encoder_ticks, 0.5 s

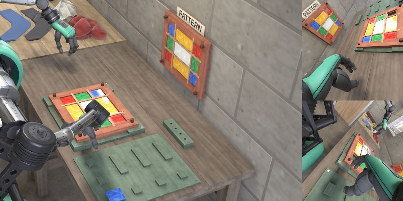R joints 13 83 -32 126 99 -45 -66, 344 -214 70, 18 1 -98, 3 100 2, 65, tips 15 7 125, 24 86 125, 6 86 126, -10 40 66, -22 39 59. L joints 24 80 -29 108 95 -51 -30, 453 323 116, 0 0 -100, -70 71 0, 26, tips 15 -26 125, 24 -67 126, 7 -67 125, -10 -40 66, -22 -39 59. Torso joints 289. Base. Camera -173 -1449 1159, 43 71 -57, 88 -48 7
2194,2987,1679,3482,3175,1533,1302,65,15,7,125,24,86,125,6,86,126,-10,40,66,-22,39,59,2320,2955,1718,3273,3134,1468,1707,26,15,-26,125,24,-67,126,7,-67,125,-10,-40,66,-22,-39,59,289,0,0,2048

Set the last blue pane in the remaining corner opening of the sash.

2167,3178,1634,3330,3566,1499,935,65,15,7,125,24,87,125,6,87,126,-10,40,65,-21,39,59,2321,2954,1718,3274,3133,1468,1708,26,14,-26,125,24,-68,126,7,-67,125,-10,-41,65,-22,-40,59,289,0,0,2048
